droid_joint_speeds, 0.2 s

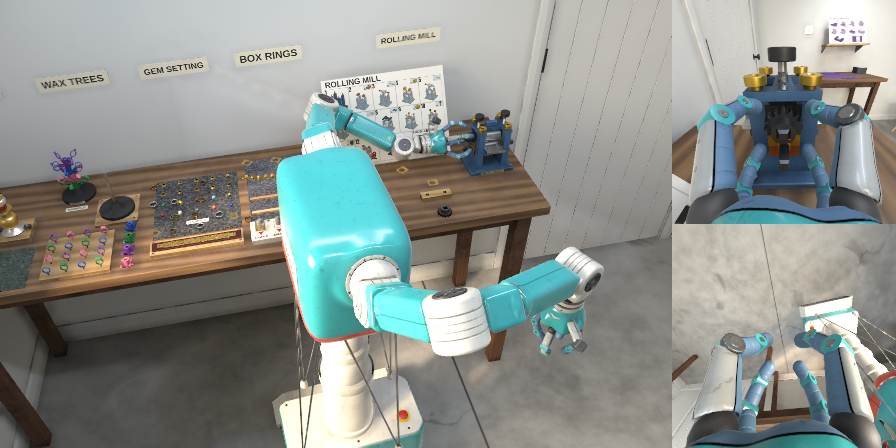R joints -7 131 11 112 -51 76 79, 349 -432 221, 0 1 -100, -54 84 1, 35, tips 0 -25 123, 24 0 123, 0 24 123, -24 0 123. L joints 16 81 -40 111 -52 -36 -97, 544 446 116, 100 -7 1, -5 -72 69, 65, tips 0 39 123, 39 0 123, 0 -39 123, -39 0 123. Torso joints 418. Base. Camera -222 -1069 1252, 15 73 -67, 97 -25 -5

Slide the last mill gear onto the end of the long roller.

[0.01, -0.01, -0.01, 0.01, 0.00, 0.00, 0.00, 0.72, 0.000, 0.000, 0.000, 0.000, 0.000, 0.000, 0.000, 0.000, 0.000, 0.000, 0.000, 0.000, -0.33, 0.23, 0.09, 0.33, -0.07, -0.24, 0.13, 0.49, 0.000, 0.000, 0.000, 0.000, 0.000, 0.000, 0.000, 0.000, 0.000, 0.000, 0.000, 0.000, 0.000, 0.000, 0.000, 0.00]
